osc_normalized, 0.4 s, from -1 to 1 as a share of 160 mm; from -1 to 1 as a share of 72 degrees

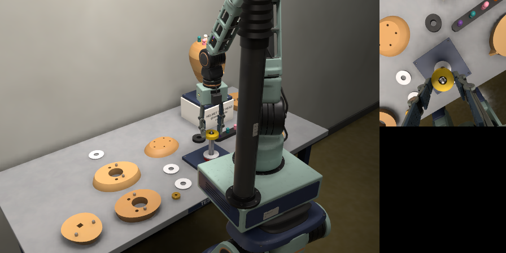R 342 -38 137, 0 0 -100, -17 -99 0, 51. Base. Camera -663 608 851, 76 -42 -50, -49 -87 -1

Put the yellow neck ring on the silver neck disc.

[-0.001, -0.002, -0.370, 0.000, 0.003, 0.000, 0.39, 0.000, 0.000, 0.000]
